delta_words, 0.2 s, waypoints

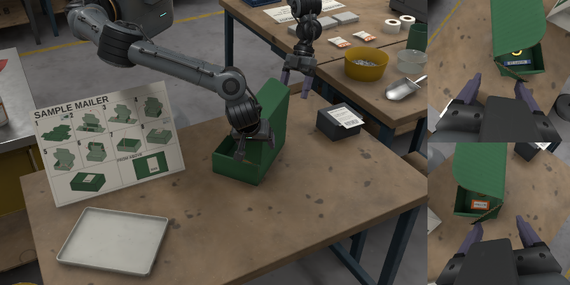R 106 804 1035, 24 84 49, 96 -14 -24, 75. L 246 806 1307, -24 84 -48, -75 15 64, 75. Base. Camera 1002, -1 61 79, 100 2 0

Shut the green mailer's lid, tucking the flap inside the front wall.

R right 4 up 3 away 26 tipnear 1 ccw 5 tipright 3 L left 18 up 3 near 19 tipnear 1 cw 4 tipright 3 close 1 B500500500
